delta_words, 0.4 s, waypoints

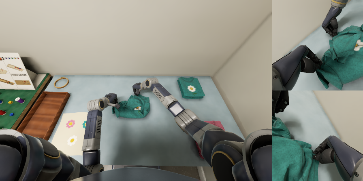R 3 718 464, -4 99 -10, -70 4 71, 0, tips 15 37 126, 21 51 126, 4 49 126, -12 47 122, -27 48 109. L -150 673 351, 12 99 3, -18 5 -98, 0, tips 12 -42 124, 21 -46 124, 3 -54 126, -13 -47 121, -28 -49 109. Base. Head 0 55. Camera 734, 0 82 57, 100 0 0

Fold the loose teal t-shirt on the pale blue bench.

R right 1 down 4 near 2 tipaway 0t505539481i498480490m500492494r500500500l500500500 L right 0 open 1t504484494i499507497m501508497r500500500l500500500 B500500500
